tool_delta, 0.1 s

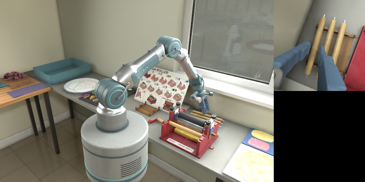R 475 778 1285, 35 93 -10, -57 13 -81, 28. Base. Camera 838, 0 43 90, 100 0 0

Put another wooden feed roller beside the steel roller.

R499498505 B500500500
